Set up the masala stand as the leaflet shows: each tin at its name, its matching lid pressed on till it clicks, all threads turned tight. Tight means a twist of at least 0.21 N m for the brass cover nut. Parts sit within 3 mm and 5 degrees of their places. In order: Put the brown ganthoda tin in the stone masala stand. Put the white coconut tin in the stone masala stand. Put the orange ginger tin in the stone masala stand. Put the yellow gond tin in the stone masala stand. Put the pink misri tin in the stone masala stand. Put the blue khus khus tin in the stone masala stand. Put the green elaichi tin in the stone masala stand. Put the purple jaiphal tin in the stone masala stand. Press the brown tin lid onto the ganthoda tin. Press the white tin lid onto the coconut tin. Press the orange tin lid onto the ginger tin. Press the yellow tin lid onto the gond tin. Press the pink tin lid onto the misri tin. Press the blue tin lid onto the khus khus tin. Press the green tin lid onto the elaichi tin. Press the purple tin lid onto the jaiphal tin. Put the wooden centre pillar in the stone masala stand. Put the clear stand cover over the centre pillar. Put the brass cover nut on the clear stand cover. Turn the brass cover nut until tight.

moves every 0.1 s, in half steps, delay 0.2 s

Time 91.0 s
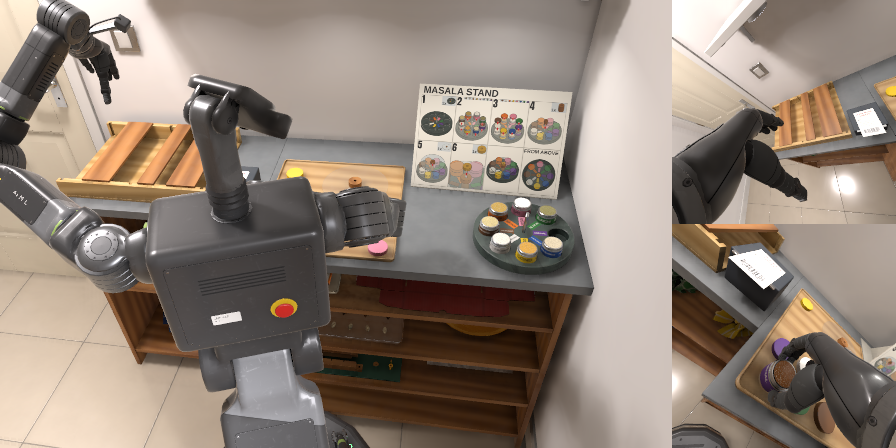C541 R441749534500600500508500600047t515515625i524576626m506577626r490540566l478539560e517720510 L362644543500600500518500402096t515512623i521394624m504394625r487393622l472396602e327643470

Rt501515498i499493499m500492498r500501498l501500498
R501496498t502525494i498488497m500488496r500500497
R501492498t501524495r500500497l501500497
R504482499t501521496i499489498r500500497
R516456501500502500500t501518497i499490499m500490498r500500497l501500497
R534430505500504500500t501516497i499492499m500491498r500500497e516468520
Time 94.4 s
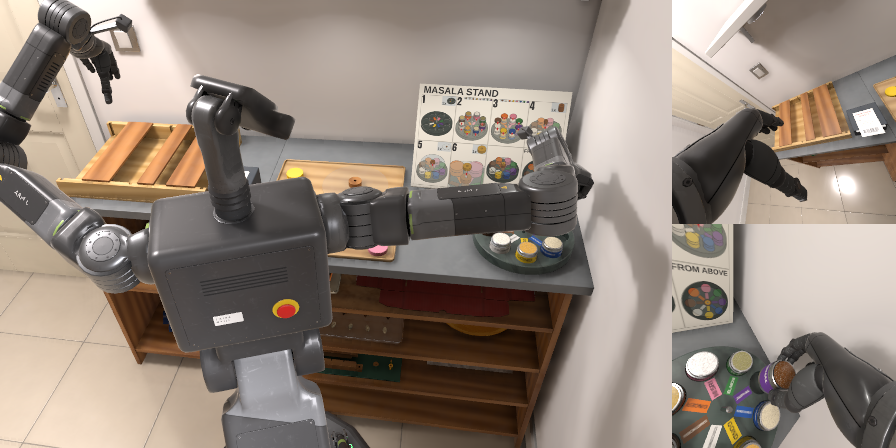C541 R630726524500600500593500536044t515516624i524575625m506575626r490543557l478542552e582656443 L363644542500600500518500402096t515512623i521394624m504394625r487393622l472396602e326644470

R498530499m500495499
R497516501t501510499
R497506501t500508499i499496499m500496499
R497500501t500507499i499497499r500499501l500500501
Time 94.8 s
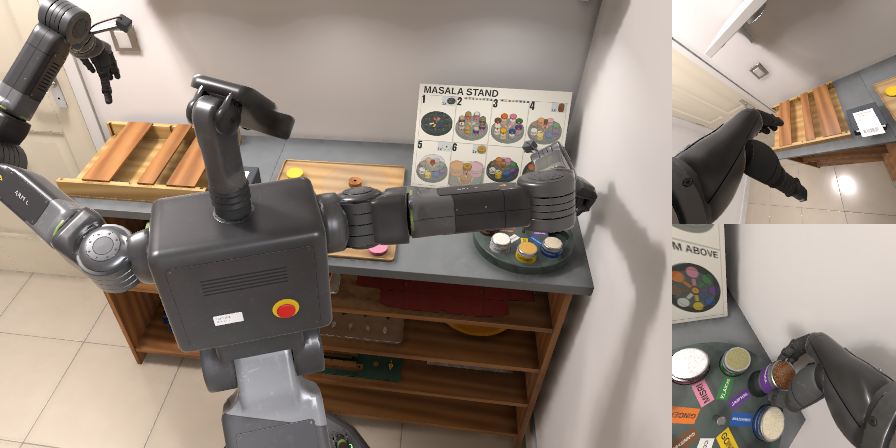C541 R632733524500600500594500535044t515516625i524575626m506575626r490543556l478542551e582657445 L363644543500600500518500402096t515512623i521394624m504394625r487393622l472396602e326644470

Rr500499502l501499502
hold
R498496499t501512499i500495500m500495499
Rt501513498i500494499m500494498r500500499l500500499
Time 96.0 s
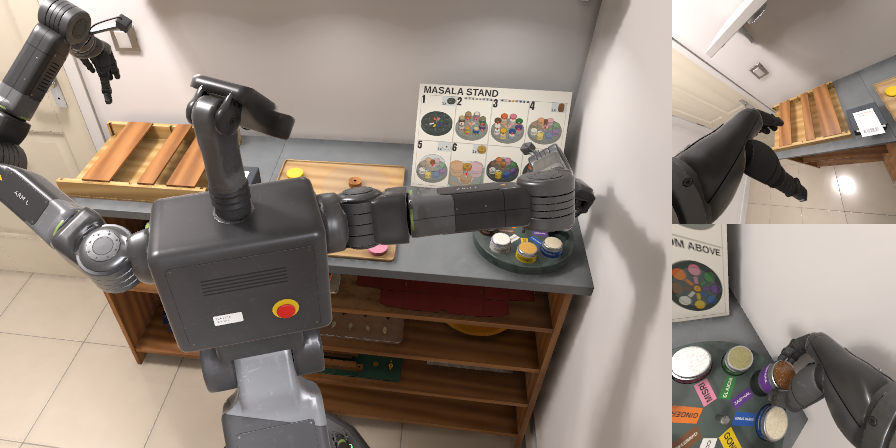C541 R631734524500600500594499535044t515516625i524575625m506575626r490543556l478542551e582657445 L363644543500600500518500402096t515512623i521394624m504394625r487393622l472396602e326644470

Rt500508499r500500501
Ri500496499
Rt500507499r500499501l500499501
Ri500497499r500499501l500499501
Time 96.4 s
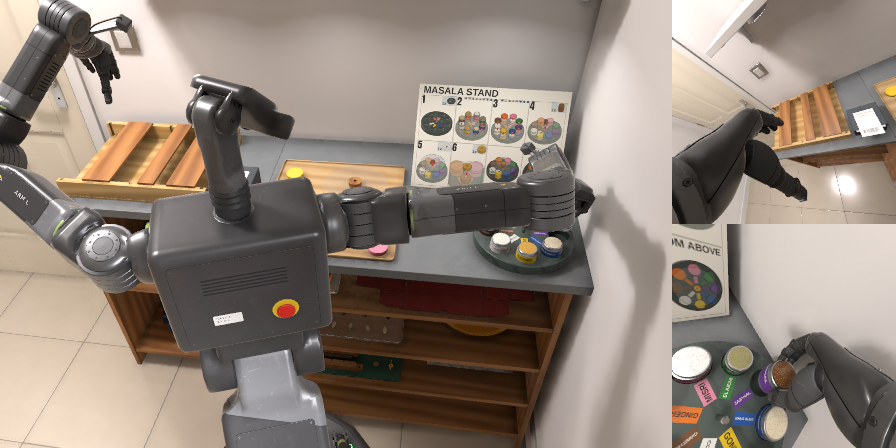C541 R631734524500600500594500535044t516516625i524575626m506575626r490543557l478542552e582657445 L363644543500600500518500402096t515512623i521394624m504394625r487393622l472396602e326644470

Rt500509499i499496499
Rt501512499m500495499
Rt501514498i499494499m500494498r500501499l500501499
R498500499r500501498
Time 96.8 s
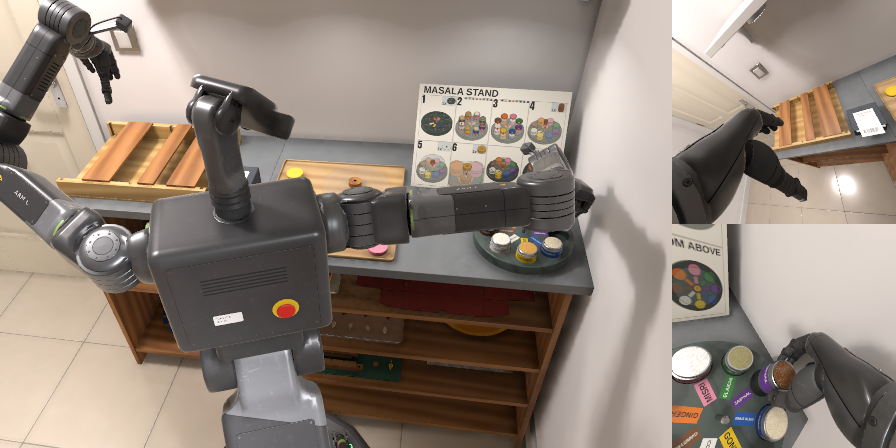C541 R631734524500600500594500535044t515516625i524575625m506575626r490542558l478541552e582657445 L363644543500600500518500402096t515512623i521394624m504394625r487393622l472396602e326644470

R498508499t501512498
R498520499
R500532500
R500534500
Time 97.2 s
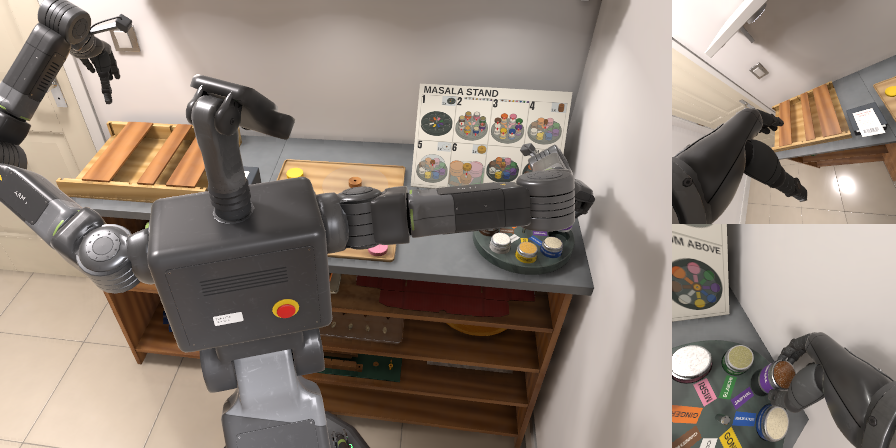C541 R631736524500600500594500535044t516516624i524575625m506575625r490543556l478542551e582658445 L363644543500600500518500402096t515512623i521394624m504394625r487393622l472396602e326644470

R498530499
R496524501
R498522499
R498520499
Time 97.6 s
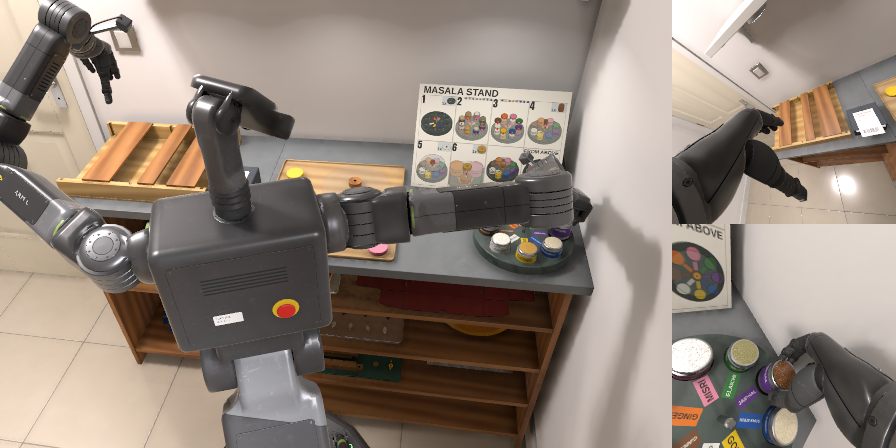C541 R631743524500600500594500535044t516516624i524575625m506575625r490543556l478542551e582659448 L363644543500600500518500402096t515512623i521394624m504394625r487393622l472396602e326644470

R498518499
R497512501
R498506499
R498500499
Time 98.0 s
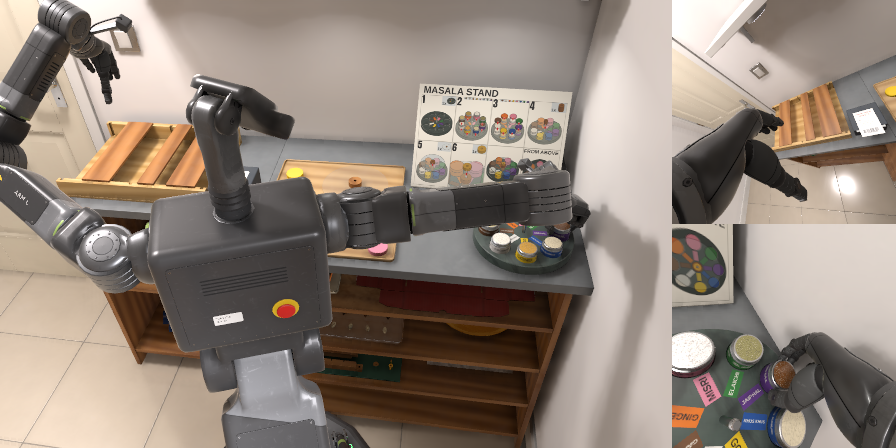C541 R631746524500600500594500535044t516516624i524575625m506575625r490543556l478542551e582660450 L363644543500600500518500402096t515512623i521394624m504394625r487393622l472396602e326644470

hold
hold
R497500501t500507499i500496499m500496499
Rt500501500i500499500m500499500
Rt500499500i500501500m500501500
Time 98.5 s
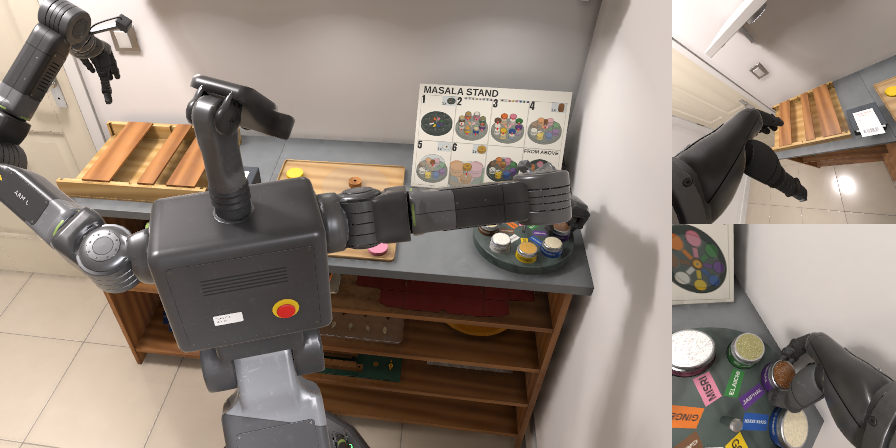C541 R631747524500600500594500535044t516516624i524575625m506575625r490543556l478542551e582660450 L363644543500600500518500402096t515512623i521394624m504394625r487393622l472396602e326644470

Rt500499500i500502500m500502500
R498490499t500499500i500503500m500502500
R498480499t500498500i500503500m500503500
R498456499t500494500i500507500m500508500r500499502l500500501
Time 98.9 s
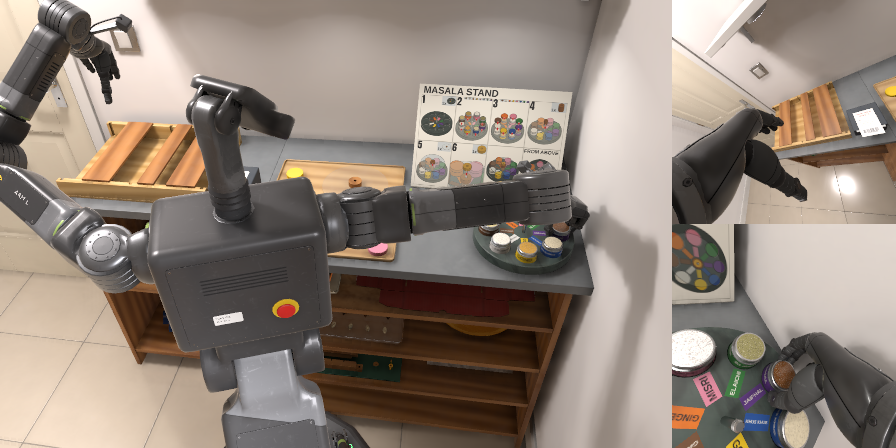C541 R631748524500600500594500535048t516514624i524577625m506577625r490543556l478542551e582660451 L363644543500600500518500402096t515512623i521394624m504394625r487393622l472396602e326644470

R495434502499498502500i500507500m500508500r500497504l501497503
R480420514499492502500r500498506l501498505e499492472
R460422531499484502500i499502500r500499503l500499503
R429442554500470500500r500500502l500500502
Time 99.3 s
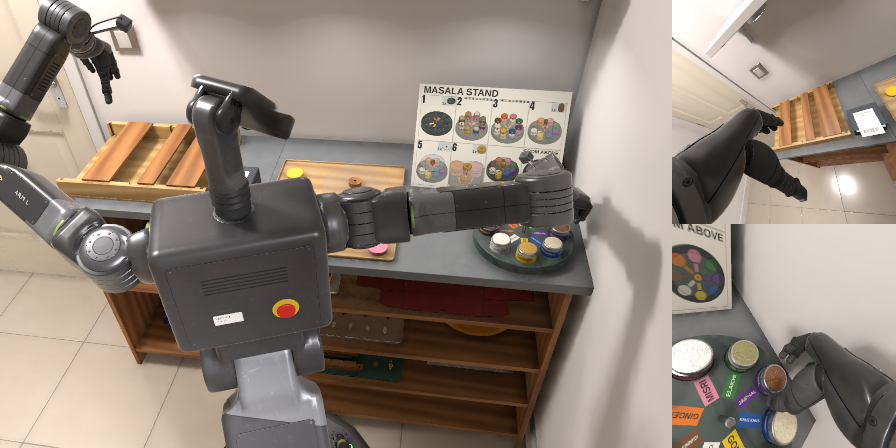C541 R631739524500600500593500536060t515509624i524584625m506584626r490541559l478540554e582658448 L363644543500600500518500402096t515512623i521394624m504394625r487393622l472396602e326644470

R402464570500458500500r500500502l500500502
R377486581500448500500
R367494579499444502500r500500502l501500502
R361498571499442502500r500500502
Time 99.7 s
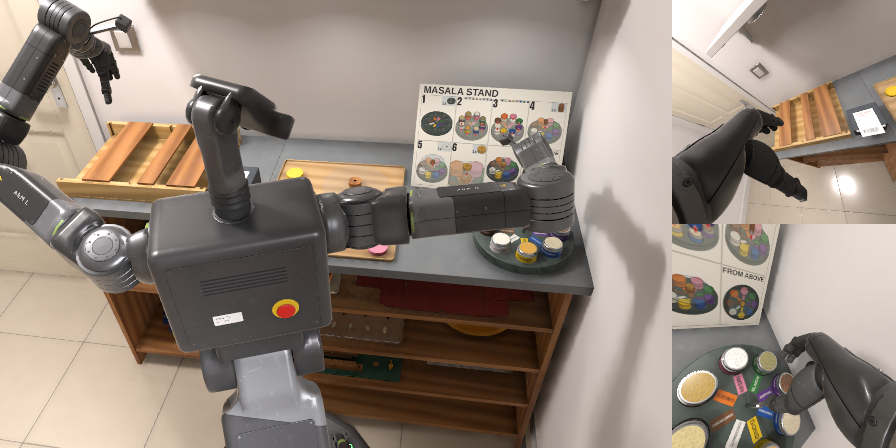C541 R617729534500600500584500555062t516508624i523585625m506585625r490540563l478539557e582658446 L363644542500600500518500402096t515512623i521394624m504394625r487393622l472396602e326643470

R357498561500442500500r500500502l500500502
R352498549500442500500l500500501
R349498539500442500500
R349498528499442502500
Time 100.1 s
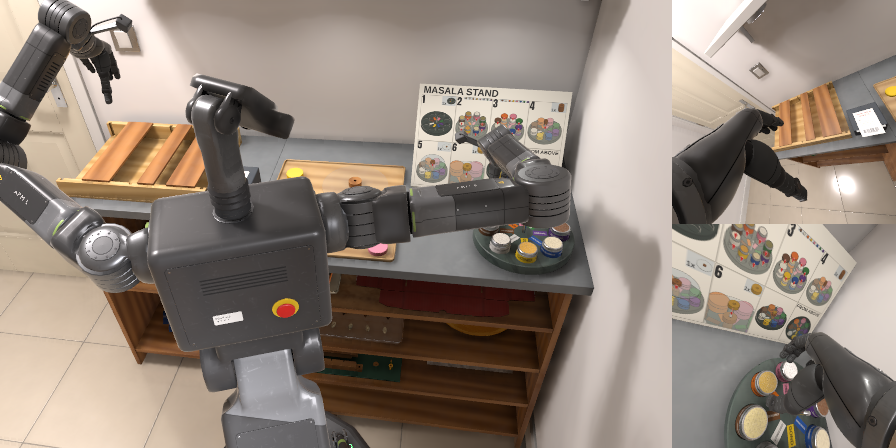C541 R590729547500600499557501582062t516508624i523585625m506585625r490540565l478539559e582659451 L363644543500600500518500402096t515512623i521394624m504394625r487393622l472396602e326643470

R346498519499442502500e500518525
R343498507499442502500
R340498498499442502500
R338496487500442500500
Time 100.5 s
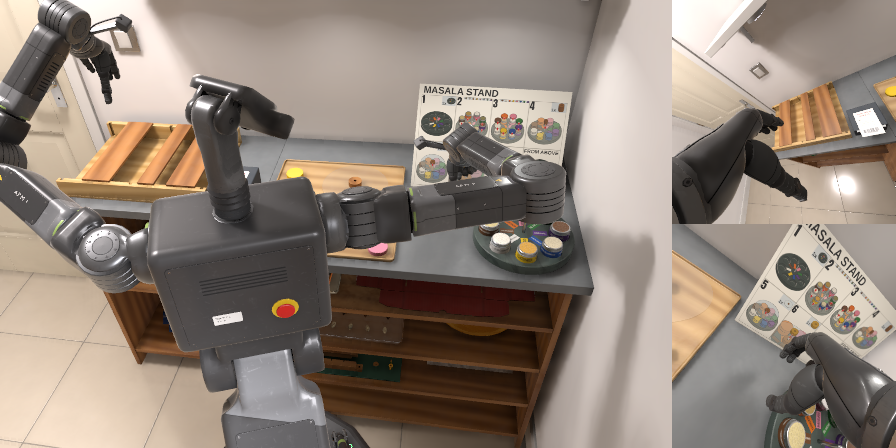C541 R562729552500600499523501597062t516508624i523585625m506585625r490540566l479539559e582661456 L363644543500600500518500402096t515512623i521394624m504394625r487393622l472396602e327644470

R336498478500442500500
R334504466498442499500
R331512457497442501500
R328532445497442501500
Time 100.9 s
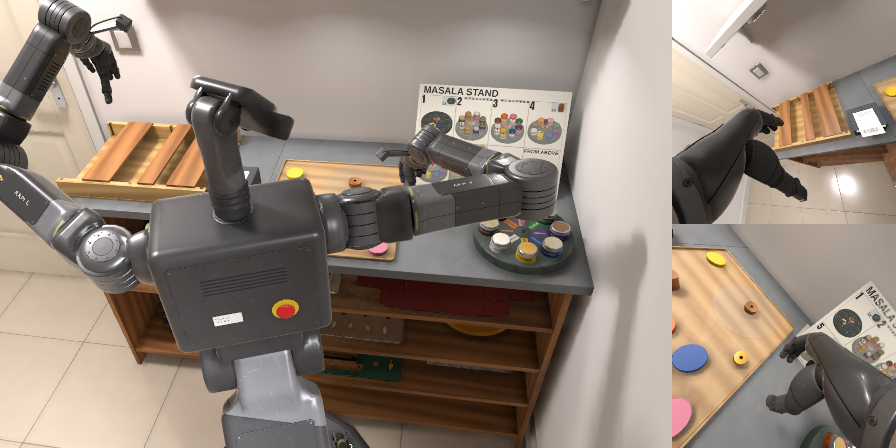C541 R527729549501600499479502598062t516508624i523585625m506585625r490540566l479539559e581666466 L363644543500600500518500402096t515512623i521394624m504394625r487393622l472396602e327644471

R331552438499442502500e471540583
R341568433500448500500
R355570435500454500500
R382566443499464502500
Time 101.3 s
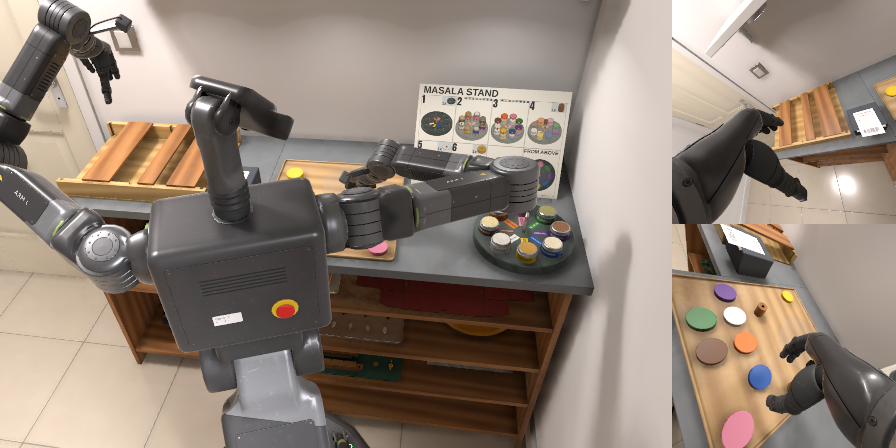C541 R499736539502600498448503586062t516508624i523585625m506585625r490540566l479539559e578672476 L362644543500600500518500402096t515512623i521394624m504394625r487393622l472396602e327644471

R416550456499472502500
R451530470500484500500
R476516483500492500500
R492506493
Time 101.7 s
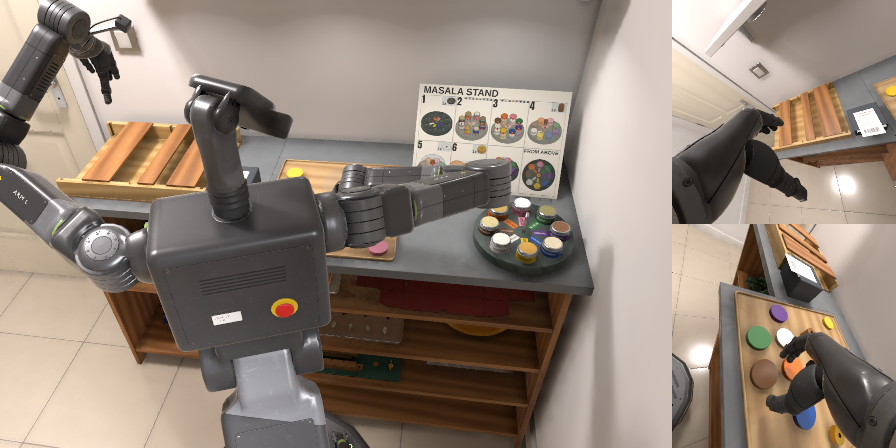C541 R478748529502600498430503571062t516508624i523585625m506585625r490540566l479539559e570682491 L362644543500600500518500402096t515512623i521394624m504394625r487393622l472396602e327644470

hold
hold
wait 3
R503498499
hold
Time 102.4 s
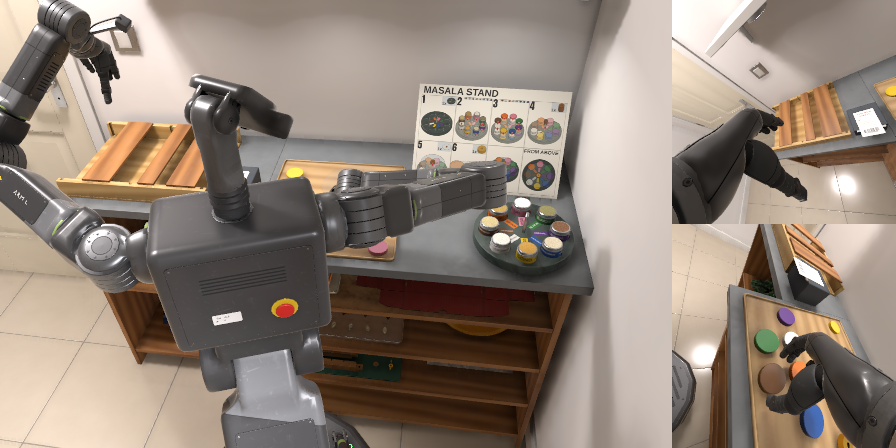C541 R476749528502600498429503570062t516508624i523585625m506585625r490540566l479539559e568685493 L362644543500600500518500402096t515512623i521394624m504394625r487393622l472396602e327643470

hold
hold
R499504497
R499510497
R499522497
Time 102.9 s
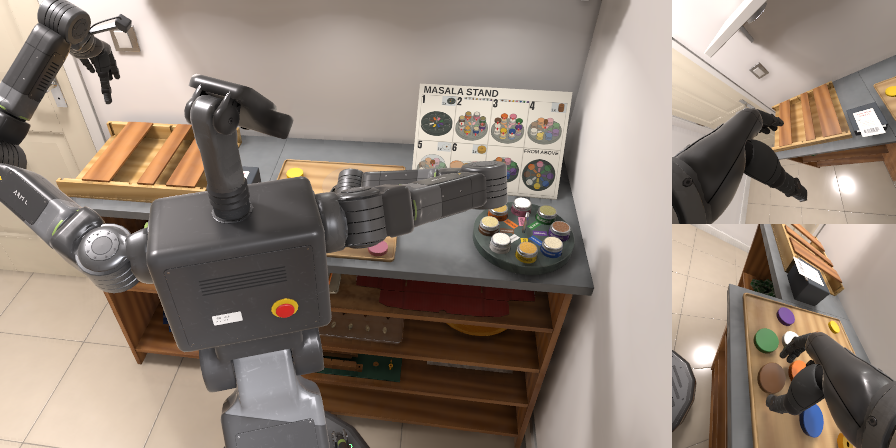C541 R477749528502600498429503570062t516508624i523585625m506585625r490540566l479539559e568685492 L362644543500600500518500402096t515512623i521394624m504394625r487393622l472396602e327643470

R501528498
R501526498
R499516497
R498508499
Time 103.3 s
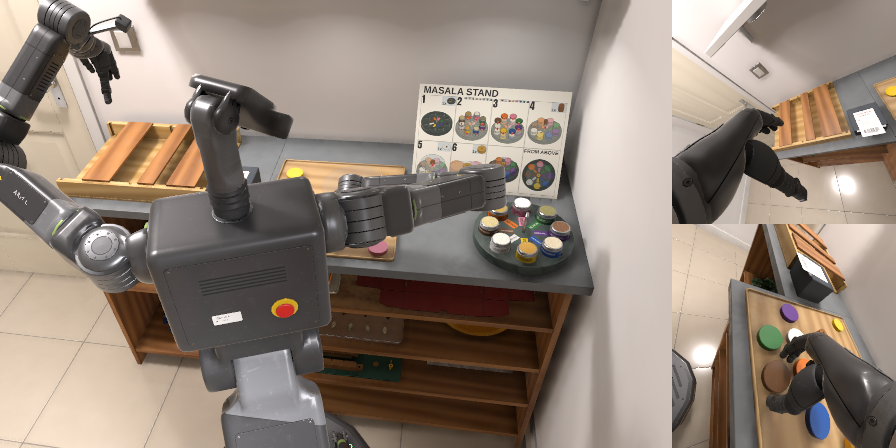C541 R477754528502600498429503570062t516508624i523585625m506585625r490540566l479539559e568686492 L362644543500600500518500402096t515512623i521394624m504394625r487393622l472396602e327643470

hold
hold
hold
Rt499505500i500495500m500495500
hold
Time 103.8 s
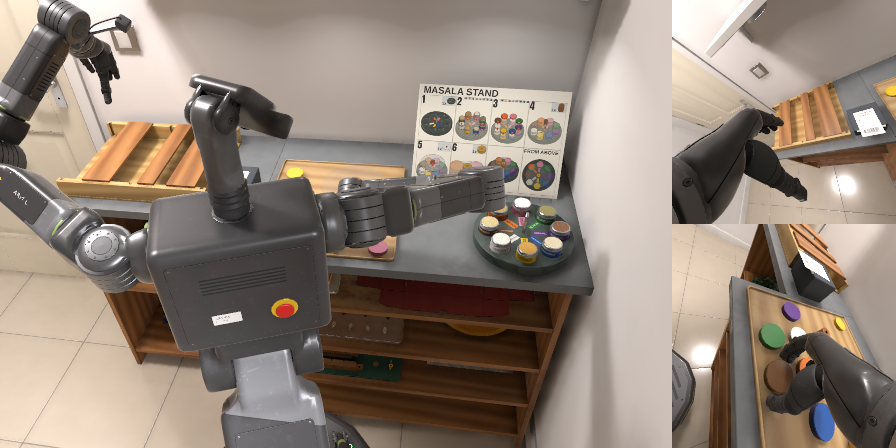C541 R476755528502600498429502570062t516508624i523585625m506585625r490540566l479539559e567687492 L362644543500600500518500402096t515512623i521394624m504394625r487393622l472396602e327643470

Rt500505500i500495500
Rt500504500i500495500m500495500
Rt500504500i500495500
Rt500504500i500495500m500495500
Rt500500499i501500500m500500501
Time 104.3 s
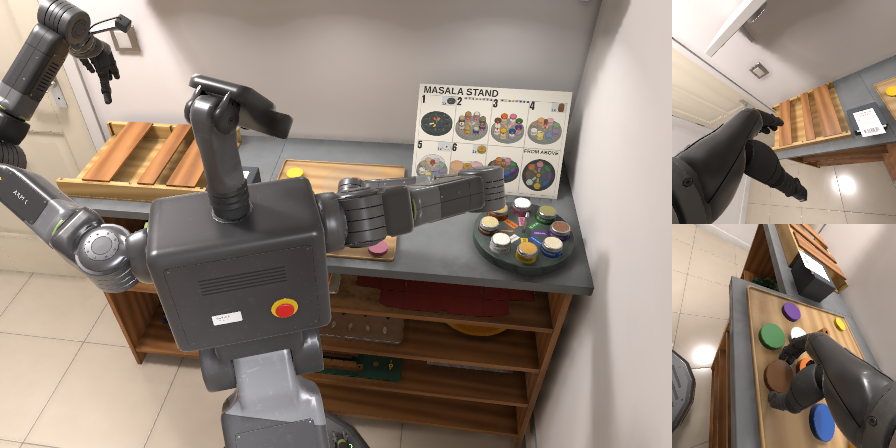C541 R476755528502600498429502570051t515513624i523579625m506580625r490540566l479539559e567687492 L362644543500600500518500402096t515512623i521394624m504394625r487393622l472396602e327643470

Rt501516498i500493499m500493499r500500499l500500499
Rt503532492i499485497m500486496r500500497l501500497
Rt504542486i498479495m499480493
R501496498t504540487r500500497l501501497
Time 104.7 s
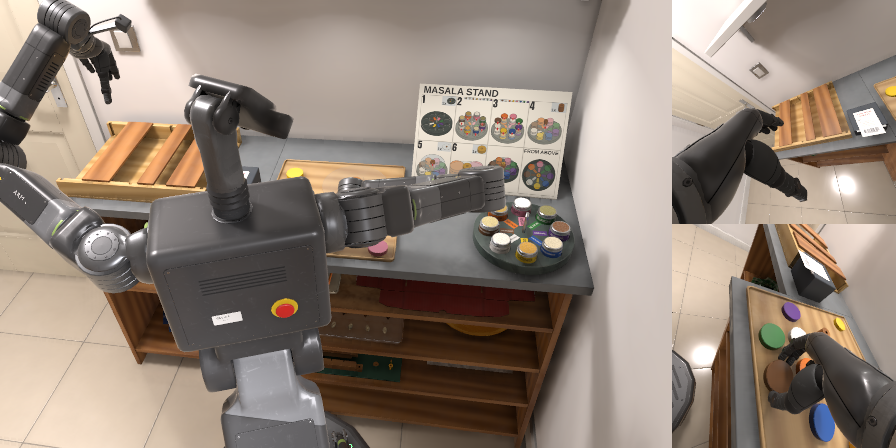C541 R476755528502600498429502570047t515516624i524578625m506578625r490540565l478539559e567687492 L362644543500600500518500402096t515512623i521394624m504394625r487393622l472396602e327643470

R501490498t504541486i497476494m500478493r500500497
R509470505l500500498
R522442516r500500497l500500498
R552420535
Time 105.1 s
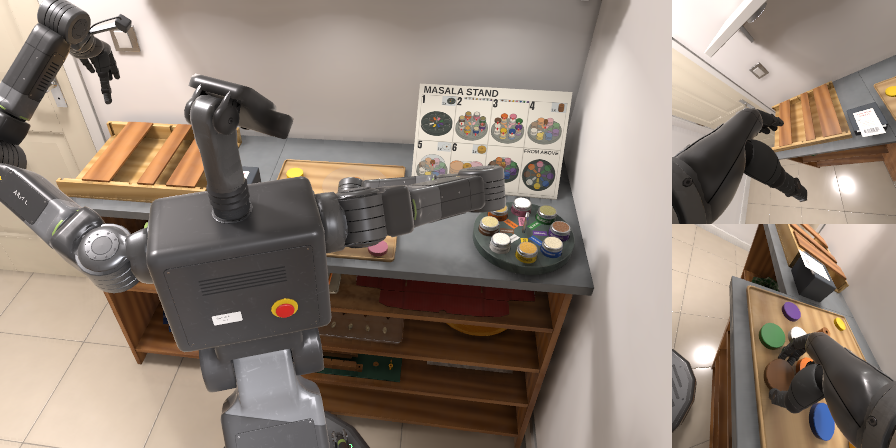C541 R477755528502600498429503570045t515517624i524577625m506576625r490540561l479540555e567687492 L362644543500600500518500402096t515512623i521394624m504394625r487393622l472396602e327643470

R589414554t504542485i497478495r500501497l500501498
R625426568
R649450572498500499500
R658474565r499501499l500501499
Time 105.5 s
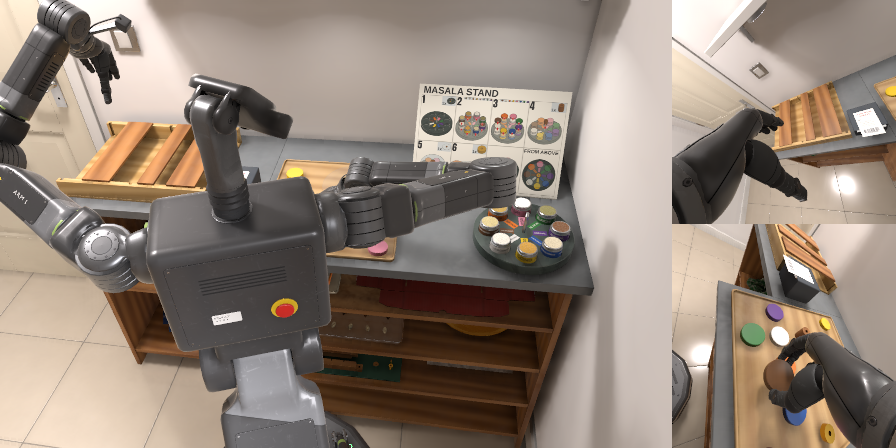C541 R485743534502600498429503570045t515517624i524577625m507576625r491541558l479540553e572678487 L362644543500600500518500402096t515512623i521394624m504394625r487393622l472396602e327643470

R661488553
R659496536
R662498522r500501499l500500499
R657498503499498497500
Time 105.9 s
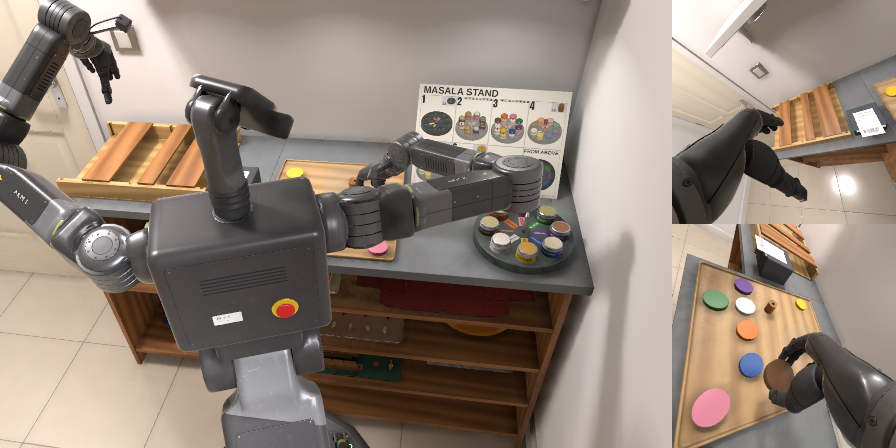C541 R518736547502600497429504570045t515517624i524577625m507576625r490542557l478542552e580669470 L362644543500600500518500402096t515512623i521394624m504394625r487393622l472396602e327643470

R656498488
R654498470e509482448
R657498456499500497500t504538488i498479496m499481495e507486448
R646498444t503537489i498480496m499482495e505490449
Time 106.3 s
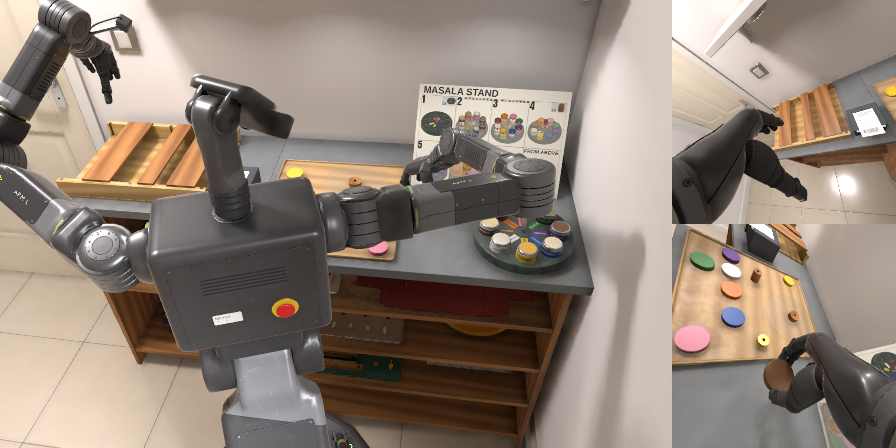C541 R545736549503600497429504570045t515517624i524577625m507576625r490543556l478542551e581665464 L363644543500600500518500402096t515512623i521394624m504394625r487393622l472396602e327643470

R636502437t502530492i498483497m500485496r500501499
R612508439
R586510447
R555512464t503533491i498482496m500484495
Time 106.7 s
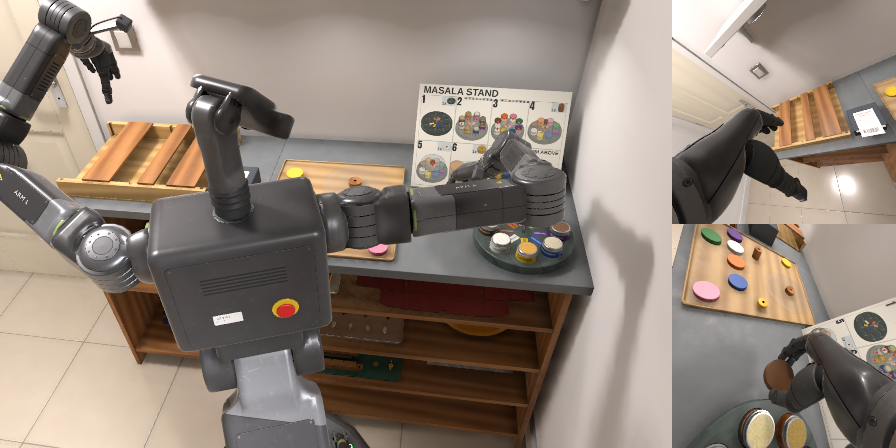C541 R577737538503600496429505570045t515517624i524577625m506576625r490543556l478542551e582662452 L363644543500600500518500402096t515512623i521394624m504394625r487393622l472396602e327644471

R531510477t503535490i498481496m499483495
R511504491t503539488i498479495m499481494
Rt504542485i498477494m500479493
hold
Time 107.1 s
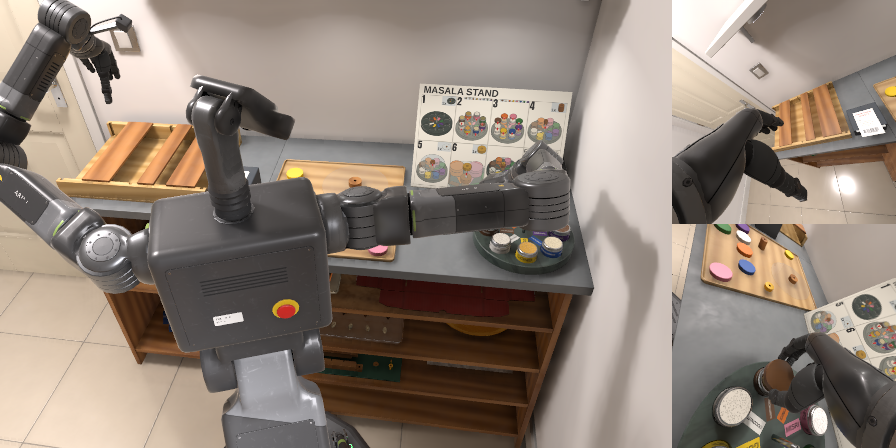C541 R587739531504600496429505570045t515517624i524577625m506576625r490543555l478542551e582662450 L363644542500600500518500402096t515512623i521394624m504394625r487393622l472396602e327644470

hold
hold
hold
R496498501
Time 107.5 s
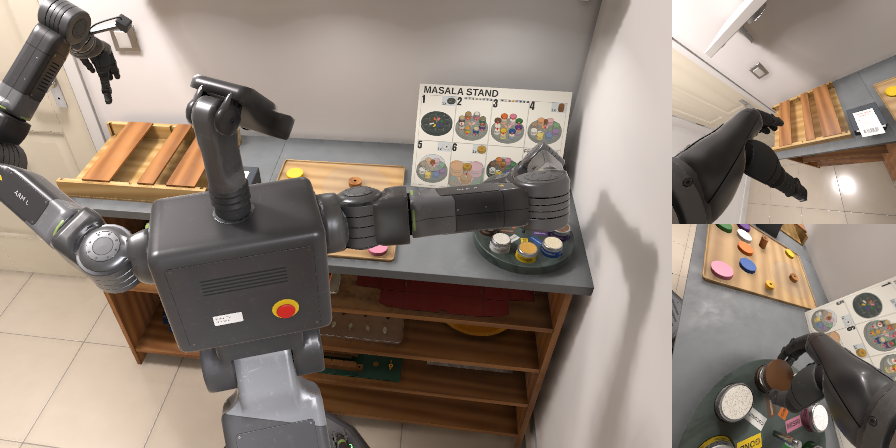C541 R587739531504600496429505570045t515517624i525576625m507576625r490543555l478542551e582662450 L363644543500600500518500402096t515512623i521394624m504394625r487393622l472396602e327644470

hold
R496498501
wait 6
R497502501499500502500
R499506502
R499512502499500502500t506542485i496477494
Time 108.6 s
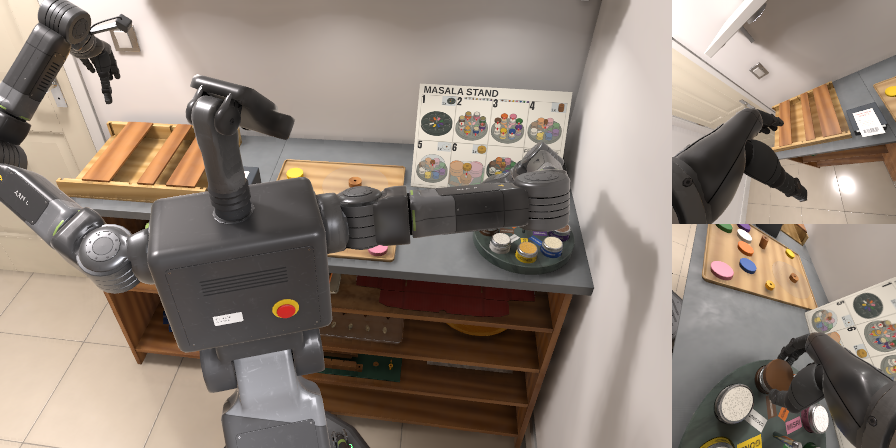C541 R587739531504600496429506570045t515517624i525576625m507576625r490543555l478542551e582662450 L363644543500600500518500402096t515512623i521394624m504394625r487393622l472396602e327644470

R499514502499500502500
R498516499
R498516499
R498518499
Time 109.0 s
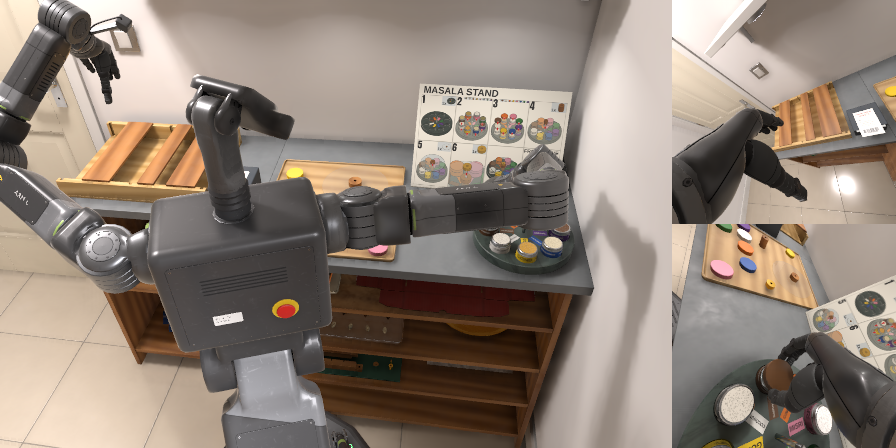C541 R587742531502600495429505570045t517516624i524577625m507576625r490543555l478542551e582663452 L363644543500600500518500402096t515512623i521394624m504394625r487393622l472396602e327644470

R498518499
R498518499
R498518499t502542485m499481494
R499518497
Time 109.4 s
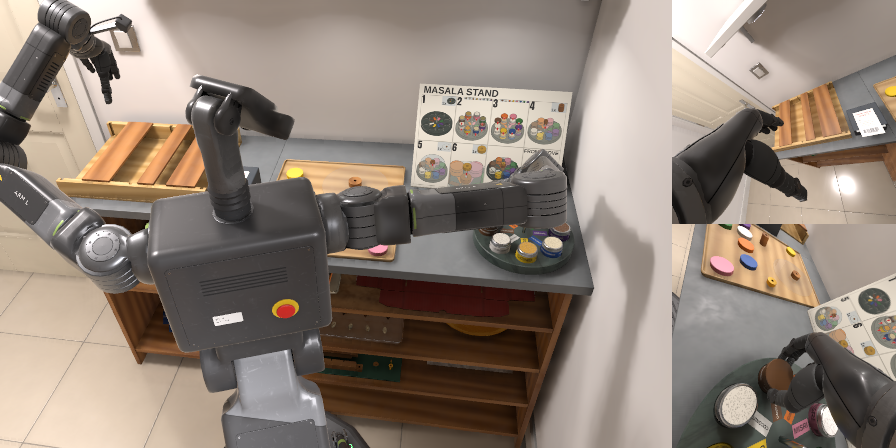C541 R587744531502600496429504570044t517517624i524576625m507575625r490543555l478542551e582663453 L362644542500600500518500402096t515512623i521394624m504394625r487393622l472396602e327644470

hold
R501508498i498479495
R501498498
R501488498
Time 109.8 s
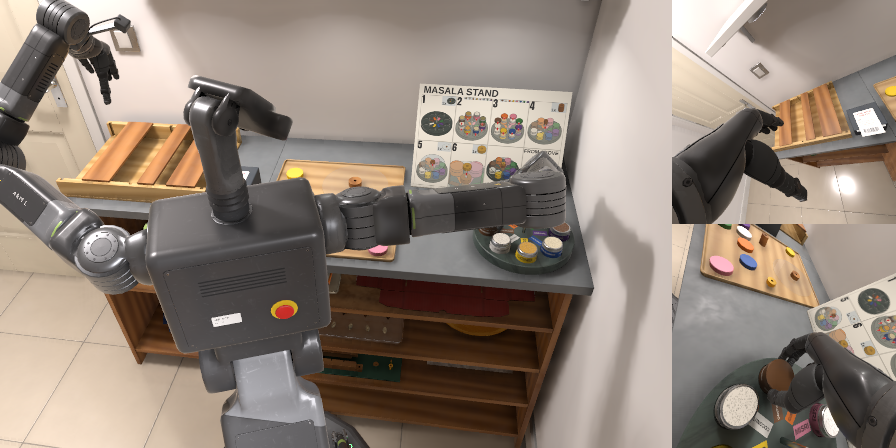C541 R587745531501600497429503570044t517516624i523575625m506574624r490543555l478542551e582664454 L362644542500600501518500402096t515512623i521394624m504394625r487393622l472396602e327644471

R501482498
R498484499t503539487i498480496m500482494
Rt502536489i498481496m500483494
hold
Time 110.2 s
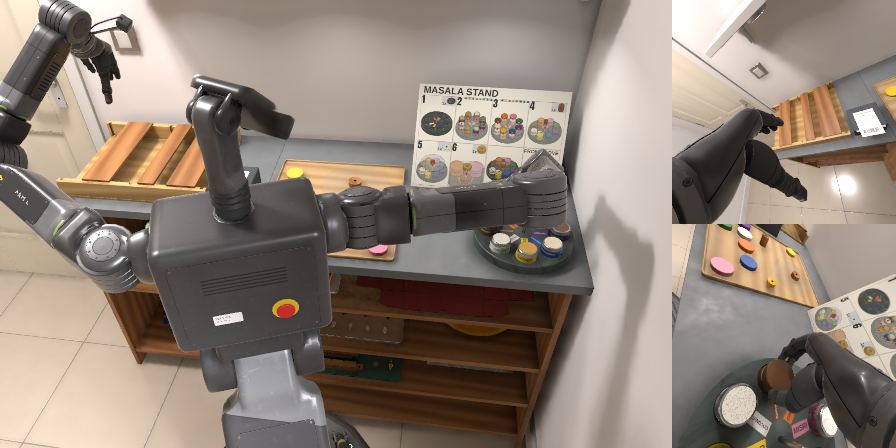C541 R587743532502600496429504570044t516517624i524576625m506575625r490543555l478542551e582663453 L363644543500600500518500402096t515512623i521394624m504394625r487393622l472396602e327644471

Rt503538488i498480495m500482494
Rt502531492i498484497m500485496
R498498499t501516497i499492499m500492498
R498504499t499500500i499500500m500499500
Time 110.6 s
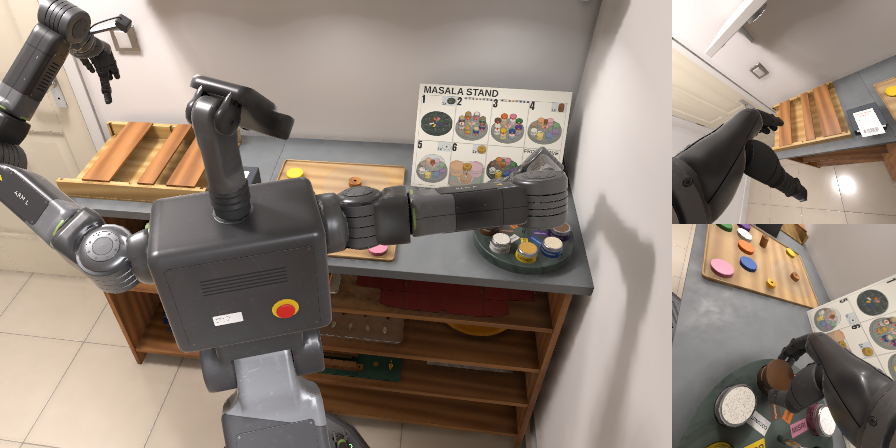C541 R587742531502600495429504570044t516517624i524576625m506575625r490543555l478542551e582663453 L362644543500600500518500402096t515512623i521394624m504394625r487393622l472396602e327644470

R499508497t500499500i500501500m500501500
Rt500499500i500501500m500501500
R498502499t500499500i500502500m500502500
Rt500498500i500502500m500502500
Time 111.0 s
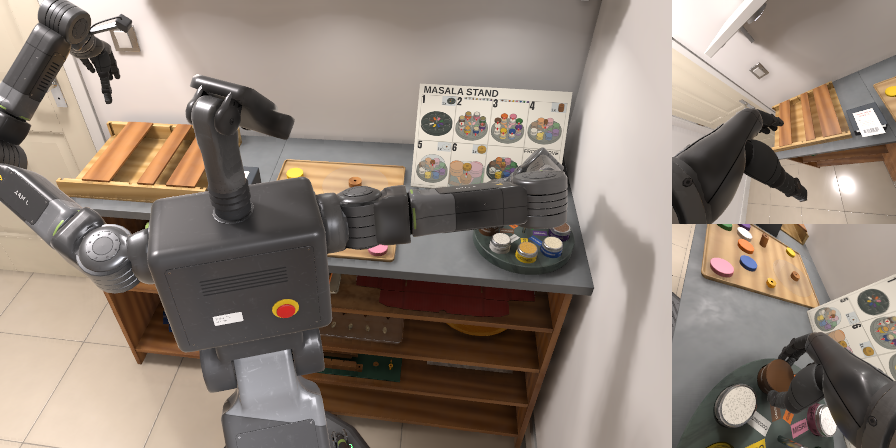C541 R587744531502600496429504570049t516514624i524578625m506577625r490543555l478542551e582663453 L363644543500600500518500402096t515512623i521394624m504394625r487393622l472396602e327644470

R498496499t500492500i500508500m500508500r500498504l500499503
R498490499t500493500r500499503
R494478500t499497500i500504500m500505500r500498506l501498506
R482464502m500501500l501499503
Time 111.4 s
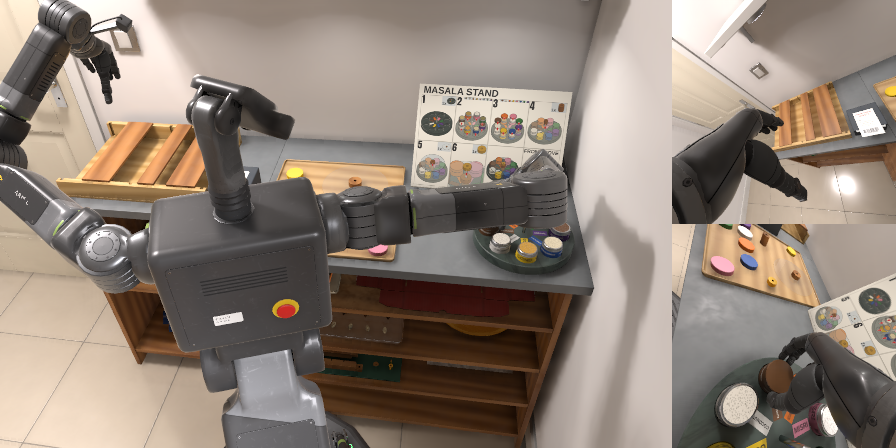C541 R587744531502600495429505570056t516511625i524582625m506581625r490543556l478541551e582663453 L363644543500600500518500402096t515512623i521394624m504394625r487393622l472396602e327644471

R458460507502502501500
R425470510502504501500t500501500r500500502l500500502
R387486514500508500500r500500502
R358494519500508500500r500500502
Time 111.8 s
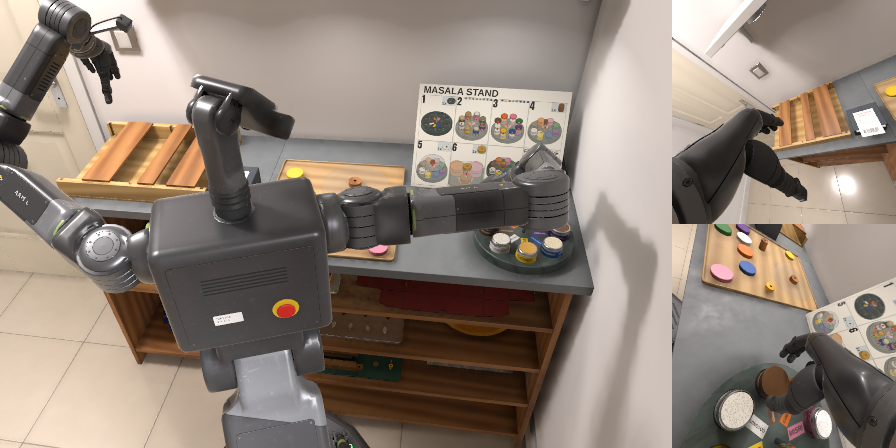C541 R582738532502600496429504571063t515507624i524586625m506585625r490541562l479540556e582661450 L363644543500600500518500402096t515512623i521394624m504394625r487393622l472396602e327644470

R340496521500510500500r500500502l500500502
R333498523502510501500r500500502
R332498523502510501500l501500501
R332498523502510501500
